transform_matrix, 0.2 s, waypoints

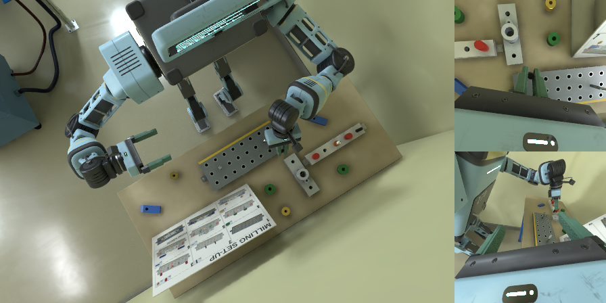R 311 -296 247, 7 97 -22, 90 3 43, 110. L 526 50 120, 42 -12 -90, -29 -96 0, 11. Base. Camera 558 -179 1199, -12 6 -99, 52 86 -2
right matrix: -0.423 0.904 0.069 0.311 0.229 0.033 0.973 -0.296 0.877 0.427 -0.220 0.247; gripper: 0.110
left matrix: 0.858 -0.290 0.424 0.526 -0.262 -0.957 -0.124 0.050 0.442 -0.005 -0.897 0.120; gripper: 0.011
base: 0.000 0.000 0.000

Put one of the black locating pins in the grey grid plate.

right matrix: -0.423 0.903 0.069 0.311 0.229 0.032 0.973 -0.296 0.877 0.428 -0.220 0.247
left matrix: 0.850 -0.334 0.408 0.486 -0.301 -0.942 -0.145 0.015 0.433 0.001 -0.901 0.106; gripper: 0.000
